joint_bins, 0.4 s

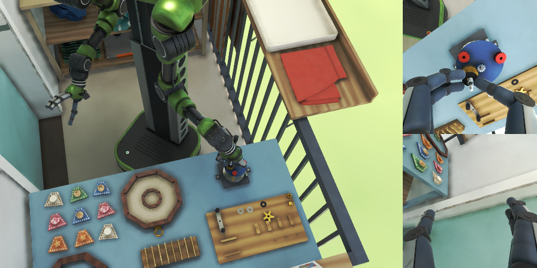R joints -10 -45 138 7 -49 12, 391 -169 226, 99 7 -15, 16 -26 95, 126, tips 0 -75 146, 12 74 147, -12 74 147. L joints 66 -15 124 -23 -73 -148, 177 555 128, -2 5 -100, -16 99 5, 15, tips 0 16 130, 12 -16 131, -12 -16 131. Torso joints 756. Base. Camera 811 724 1674, -40 -20 -89, -51 86 3

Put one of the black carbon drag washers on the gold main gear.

128 128 128 128 128 128 255 128 128 128 128 128 128 128 128 128 129 127 123 128 134 130 0 128 128 128 128 128 128 128 128 128 128 128 128 128
